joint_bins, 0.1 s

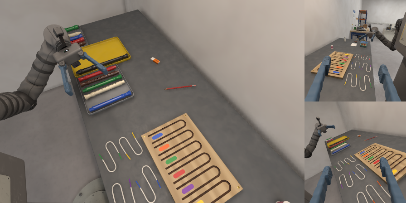R joints -19 36 35 137 -96 90 -63, 347 -235 205, 38 88 -27, 89 -43 -14, 124. L joints -2 40 34 118 -89 113 -92, 360 296 260, 17 -97 -15, -98 -15 -10, 124. Camera 399 -133 667, 24 50 -83, 88 -47 -2

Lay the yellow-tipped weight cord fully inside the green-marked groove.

128 128 128 128 128 128 128 255 128 128 128 128 128 128 128 173
